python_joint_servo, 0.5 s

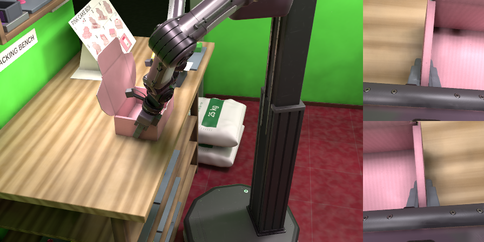R joints 32 41 -97 99 -11 -68 125, 348 -154 853, 41 -18 -89, -39 -92 1, 9. L joints 63 21 -127 87 -16 -39 118, 427 41 854, 43 -17 -89, -39 -92 0, 9. Torso joints 944. Base. Camera 434 1208 1710, -11 -81 -57, -99 15 -2
right.servo_j([0.567, 0.717, -1.685, 1.732, -0.197, -1.181, 2.189])
right.gripper.move(0.009)
left.servo_j([1.108, 0.366, -2.219, 1.524, -0.278, -0.683, 2.066])
left.gripper.move(0.009)
torso.move(0.944)
base.move(0.000, 0.000, 0.000)

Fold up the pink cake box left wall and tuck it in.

right.servo_j([0.582, 0.714, -1.708, 1.732, -0.180, -1.181, 2.181])
right.gripper.move(0.024)
left.servo_j([1.101, 0.364, -2.210, 1.517, -0.287, -0.685, 2.077])
left.gripper.move(0.024)
